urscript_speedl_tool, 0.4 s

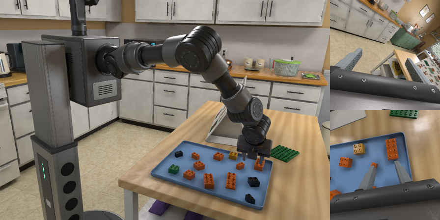R 342 473 849, 22 83 51, 92 0 -40, 48. L -370 218 1733, 82 28 50, 57 -40 -72, 110. Camera 537, 1 32 95, 100 -2 0

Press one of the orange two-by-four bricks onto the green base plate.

speedl(in_tool([0.033, 0.019, 0.020, -0.03, 0.00, 0.03]), a=5) # right
rq_move(143) # right
speedl(in_tool([0.000, 0.000, 0.000, 0.00, 0.00, 0.00]), a=5) # left
rq_move(0) # left
